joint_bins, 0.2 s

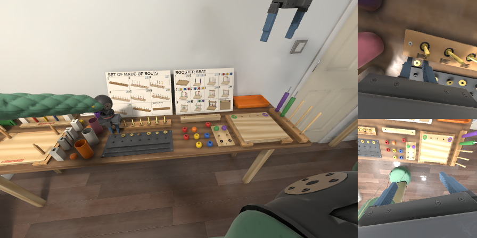R joints 21 119 0 116 124 -97 23, 490 -556 524, 0 0 -100, 0 -100 0, 110. L joints 97 27 -120 91 -84 63 -137, 822 86 7, 0 0 -100, -30 -95 0, 27. Torso joints 677. Base. Camera 138 -38 618, 69 -30 -66, -40 -92 0

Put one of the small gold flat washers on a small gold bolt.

128 128 128 128 128 128 128 255 128 129 128 130 127 127 129 62 128 128 128 128
